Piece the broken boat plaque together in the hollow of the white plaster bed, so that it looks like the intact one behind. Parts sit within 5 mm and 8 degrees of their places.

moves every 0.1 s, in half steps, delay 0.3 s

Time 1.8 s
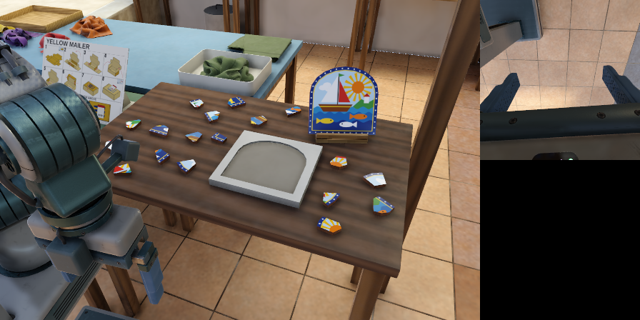C538 R456601319501600500596499472110e389530374

hold
R507492512
R518482529
R537490560500502500500
R552512588500504500500
R558536612500504500500
R556546620500504500500
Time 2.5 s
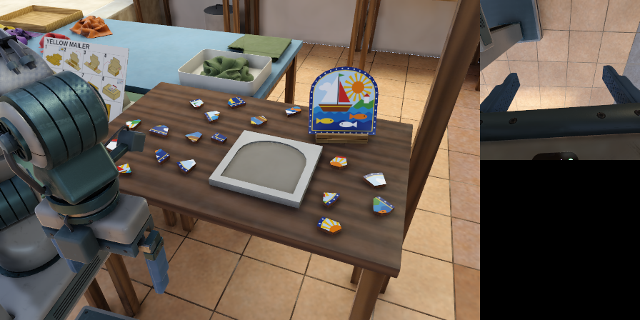C538 R459598324501600500596499472110e389530376

R549550624500504500500
R543552625500504500500
R536552629500504500500
R528548631500504500500
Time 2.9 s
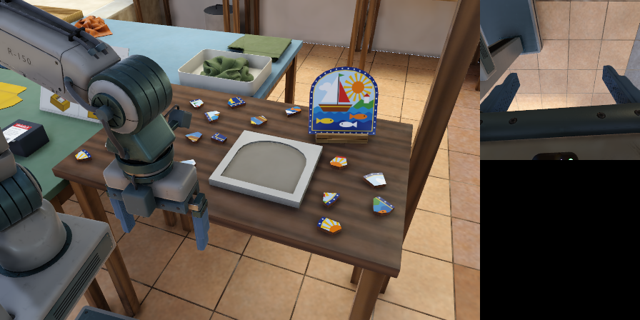C538 R471607348501600500595499469110e391530379

R520546633502506499500
R512544635
R506540636500504500500
R501538636500504500500e524504507
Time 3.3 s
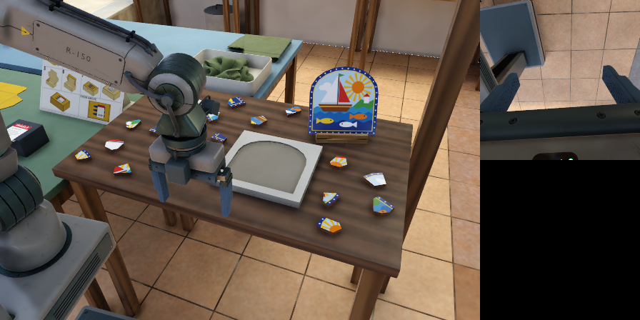C538 R477617374500600500594500466110e394530382

R498538635500504500500
R496538634502504499500
R494536640502504499500
R493534638502506499500
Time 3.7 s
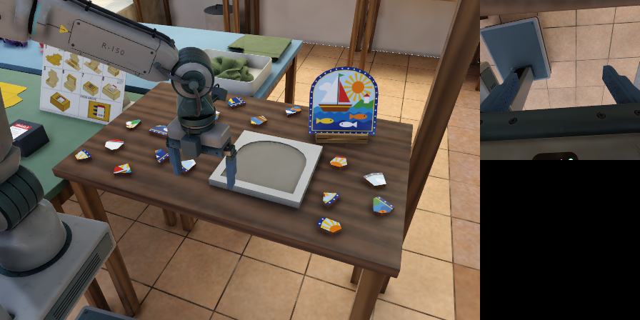C538 R477625402500600499593500463110e399531384

R495534637
R495536637500504500500
R496536639500504500500e569532542
R498536638500506500500
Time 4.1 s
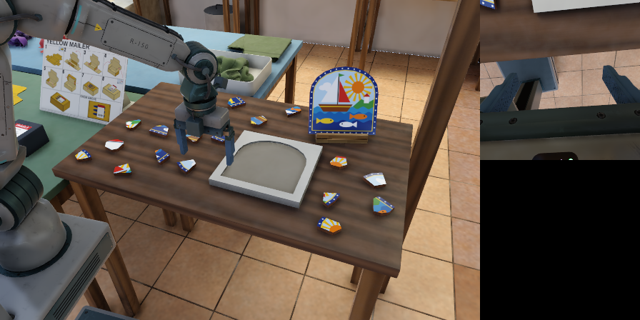C538 R476632430500600500592500460110e408534390

R501536636
R504538637502504499500
R504542637502504499500
R505544634502506499500
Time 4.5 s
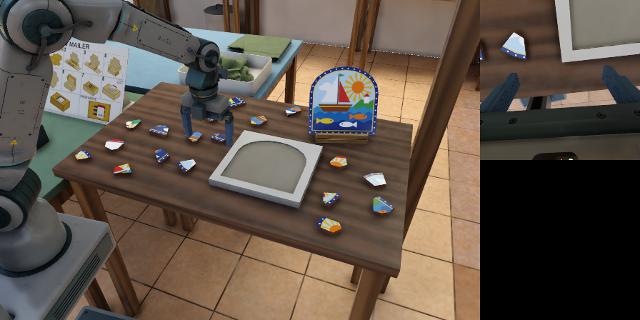C538 R475639454500600499590500457110e419539397

R506546624e547566582
R506548608500504500500
R508546578
R506540549
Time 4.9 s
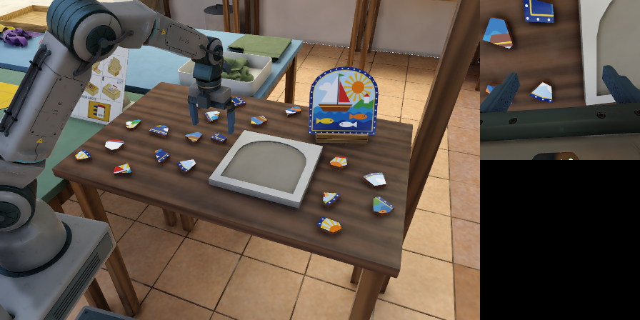C538 R476649485500600500589500454110e433554418

R503526523
R499512507502500499500
R500502500
hold
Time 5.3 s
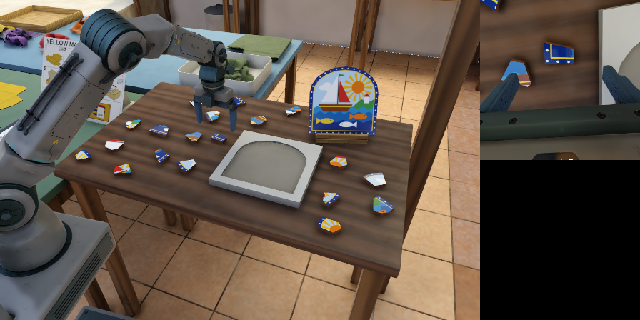C538 R477657497500600499588500453110e437563428

hold
R502514499500500500460
R501526502500498500460
R501536502500498500460
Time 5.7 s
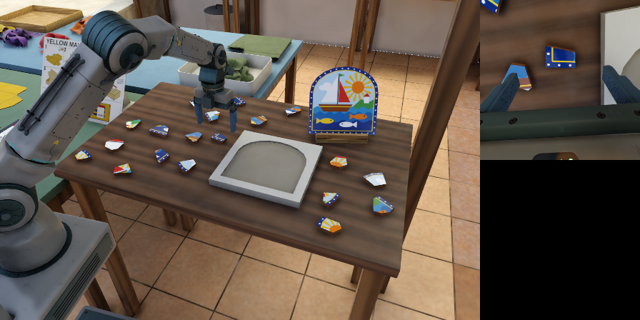C538 R477657497500600500588500453110e437563427

R500534500500500500486
R499522498
R500508500
hold
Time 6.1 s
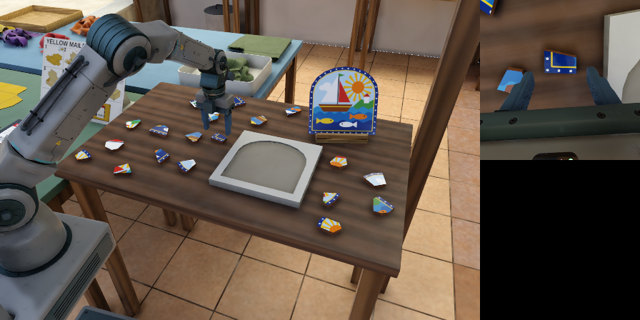C538 R477662497500600500589500454063e438565428

hold
R500500500
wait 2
R500514500
R501528502
R501528502
R501514502500498500473
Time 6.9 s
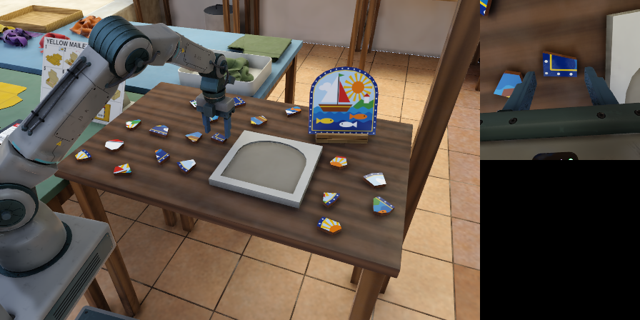C538 R477664497500600500588500453063e439566429

hold
hold
hold
R501498497
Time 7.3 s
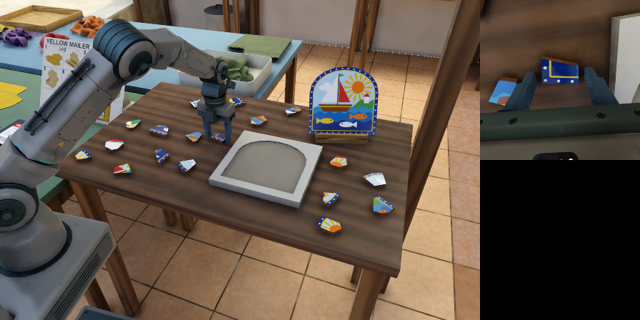C538 R477669497500600500589500454050e440568430

R503478494500496500500
R512456484500488500500
R532442462502470499500
R552446437501452502500e520482437
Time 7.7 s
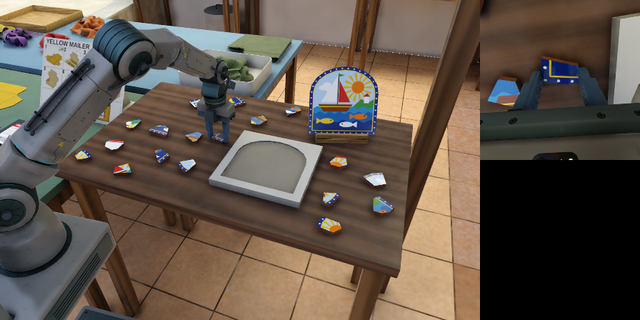C538 R477668497500600499589500455047e440567430

R570458419501438502500e531492426
R576474413501430502500e536502428
R578488412500426500500e535510431
R578494412500426500500
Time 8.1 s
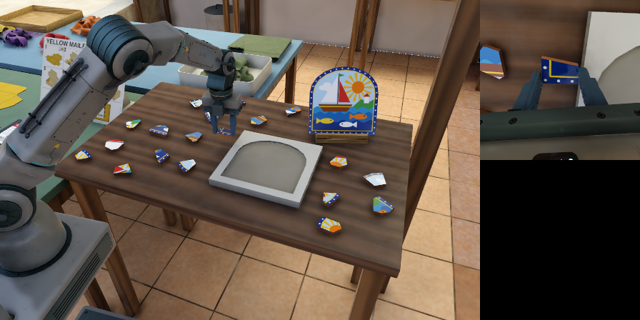C538 R485658488500600500597500477047e441564422

R579498411500426500500
R578500412500426500500
R577502411500426500500
R577500411500426500500
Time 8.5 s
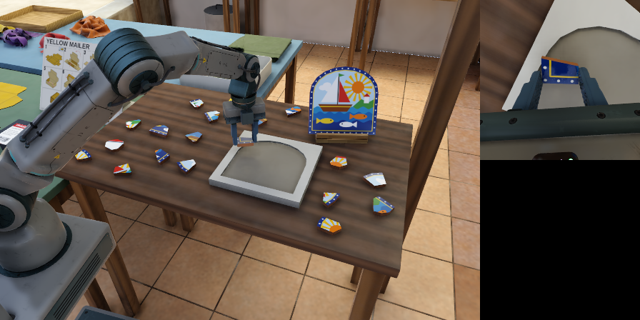C538 R501655470500600500596500528047e448565408

R573496408500426500500
R568498408500428500500
R557504417502436499500
R547514431502446499500e519532455
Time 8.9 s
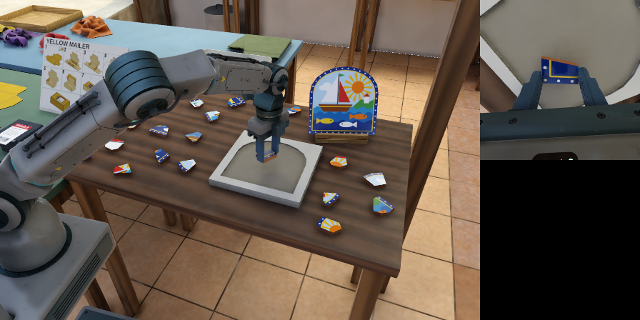C538 R518655450499600500565500576047e456572393

R532522453499464498500e517530468
R518526474499480498500e512522484
R504520491500492500500
hold
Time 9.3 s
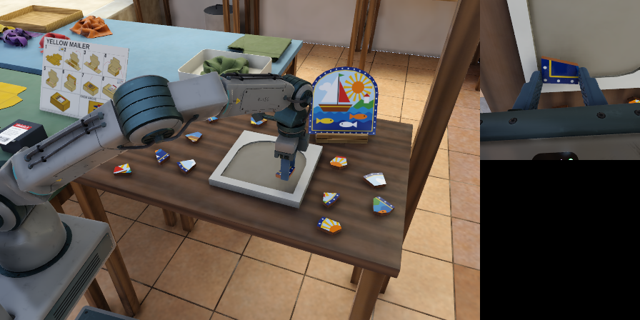C538 R528657436500600501534499594047e459577386

hold
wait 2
R500504500500498500500
R502512499500496500500
R501518497
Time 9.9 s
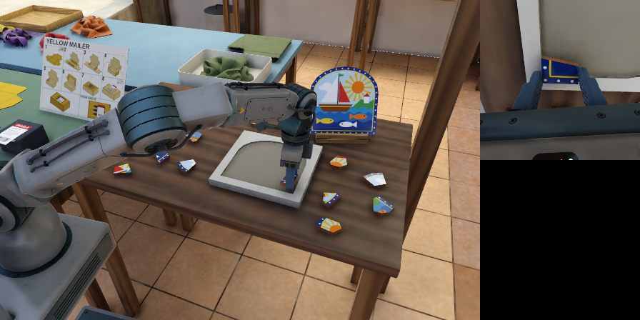C538 R529660434500600500529500596047e460580384

R500518500
R498516501
R500514500
R501508497
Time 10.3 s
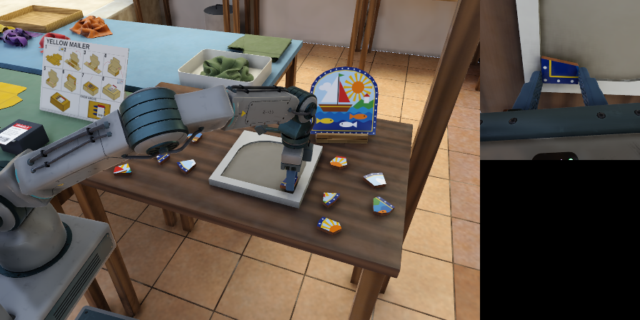C538 R529662434500600500527500596047e461581384

R502502495
hold
R501502497500500500510
R500502500500500500507
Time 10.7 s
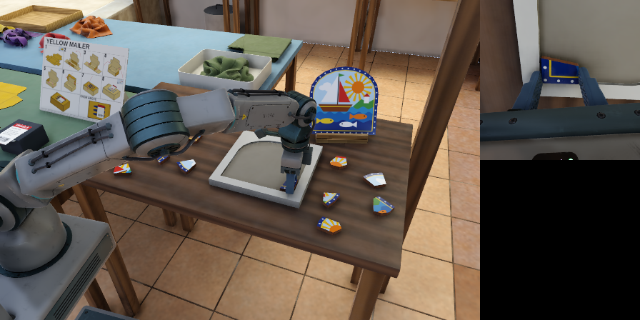C538 R529665433500600501527499596047e461582383

hold
hold
hold
hold
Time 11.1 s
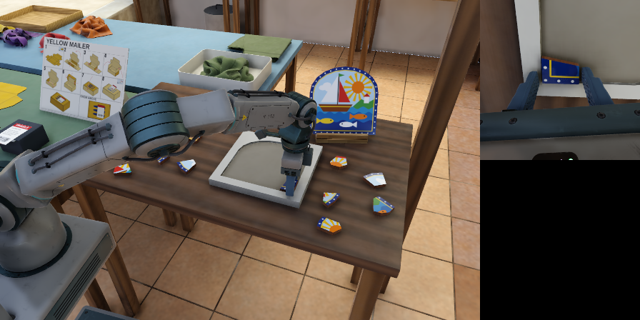C538 R529665433500600501527500596054e461582383

R498482501
R488466502500502500508
R447460515500510500500
R403470527500518500500
R374482537500524500500e447420490
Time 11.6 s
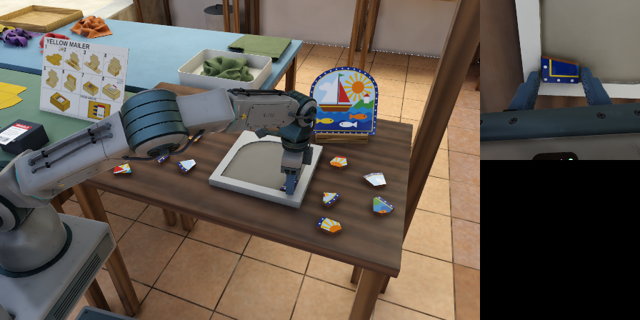C538 R528662433500600501527499596054e460580383

R366494539500526500500
R366502543501526502500
R366504548501526502500
R367504549499526503500
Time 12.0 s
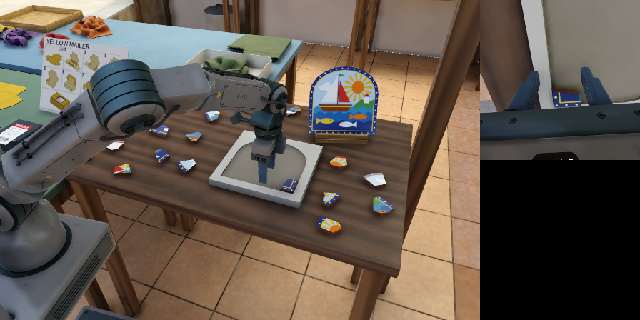C538 R506658440500600501542499591062e450565382

R368502551498528501500e449450537
R370500550500528500500
R368500547501526502500
R364500540501526502500
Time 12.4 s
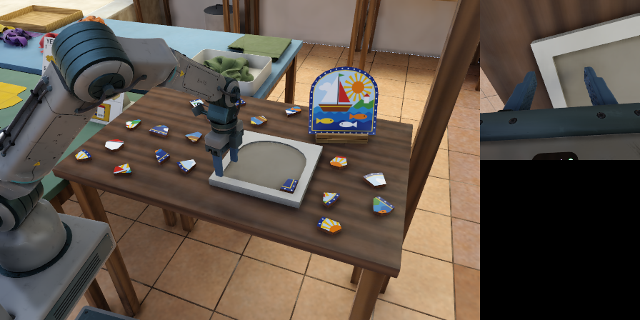C538 R479659450500600500558500582062e439553388

R363500533500528500500
R363498524500528500500
R362500518499528503500
R363502511499526503500e435470524
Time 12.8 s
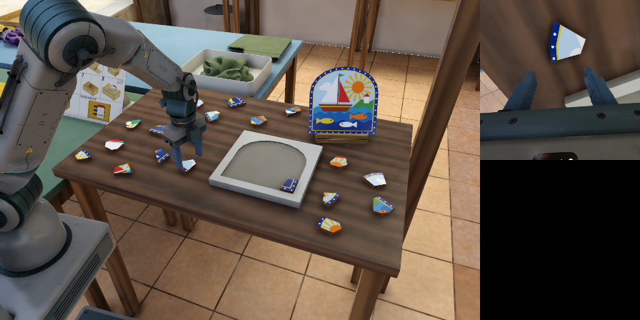C538 R452659458501600501572499569062e426543396

R364506506500526500500e437474523
R377512501500524500500e444480523
R396520497501522502500
R430526497499516503500
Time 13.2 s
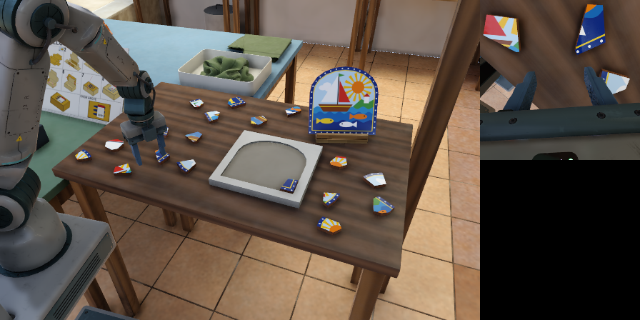C538 R424660461501600500584499554062e412537402

R458528498
R482520501
hold
R500500500500502500500
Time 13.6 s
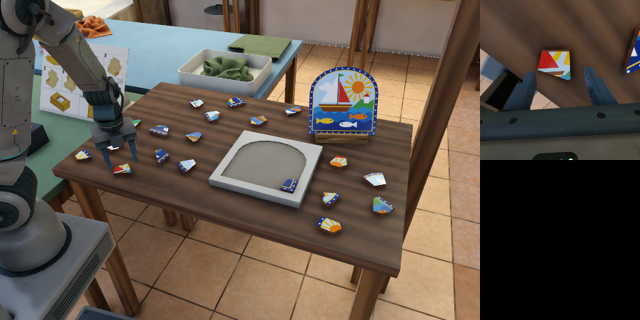C538 R408664460500600500590500544062e406536407

hold
hold
hold
R500510500
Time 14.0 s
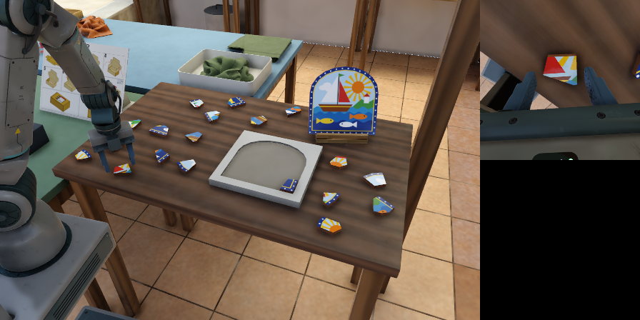C538 R407665460500600500590500543062e407536408

R498520501
R498522501
R500512500502500499473
R500506500
hold
